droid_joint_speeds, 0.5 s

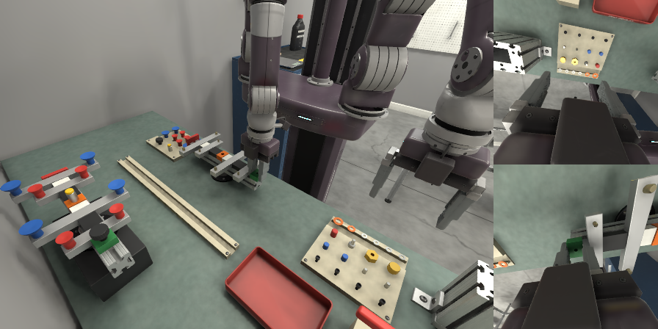R joints -42 24 36 104 0 16 42, 306 32 83, 0 0 -100, 1 -100 0, 27. L joints 35 6 25 113 0 36 -34, 320 371 219, 0 1 -100, 0 -100 -1, 94. Torso joints 740. Base. Camera 710 333 501, -60 -51 -61, -66 75 3

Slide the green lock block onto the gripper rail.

[0.04, -0.03, 0.02, 0.04, 0.02, -0.03, -0.06, 0.56, 0.00, 0.00, 0.00, 0.00, 0.00, 0.00, 0.00, 0.00, 0.000, 0.000, 0.000, 0.000]
